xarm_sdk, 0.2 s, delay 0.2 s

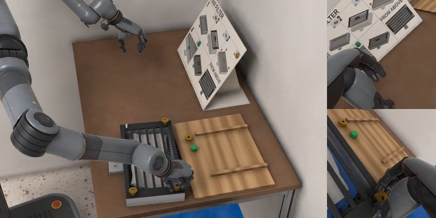R 456 -511 62, -1 1 -100, 100 9 -1, 16, tips 15 28 123, 25 61 124, 6 61 125, -13 41 58. L 574 130 155, -1 2 -100, -95 33 2, 46, tips 17 -16 124, 26 -78 125, 6 -78 125, -15 -78 121. Base. Camera -21 -1447 1307, 32 68 -66, 90 -43 -1
right.set_servo_cartesian([456.1, -510.7, 62.4, -179.7, -0.7, 95.2])
right.set_gripper_position(144)
right.move_thumb(14.6, 28.0, 122.8)
right.move_index(24.8, 60.9, 123.6)
right.move_middle(5.6, 60.7, 125.1)
right.move_ring(-13.4, 41.0, 57.7)
left.set_servo_cartesian([573.9, 129.6, 154.7, 179.0, 0.8, -109.0])
left.set_gripper_position(404)
left.move_thumb(17.0, -15.9, 123.6)
left.move_index(26.4, -77.9, 124.8)
left.move_middle(5.6, -78.1, 124.8)
left.move_ring(-15.4, -78.4, 120.7)
base.move(0.0, 0.0, 0.0)

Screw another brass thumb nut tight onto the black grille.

right.set_servo_cartesian([454.8, -505.5, 62.2, -179.8, -0.5, 66.6])
right.set_gripper_position(13)
right.move_thumb(22.6, 60.0, 109.8)
right.move_index(23.8, 46.4, 117.8)
right.move_middle(5.6, 39.9, 114.2)
right.move_ring(-13.2, 41.1, 57.2)
left.set_servo_cartesian([572.3, 131.2, 155.3, 179.1, 0.8, -109.0])
left.set_gripper_position(406)
left.move_thumb(16.9, -15.0, 123.8)
left.move_index(26.5, -78.1, 124.8)
left.move_middle(5.6, -78.6, 124.1)
left.move_ring(-15.2, -78.6, 120.7)
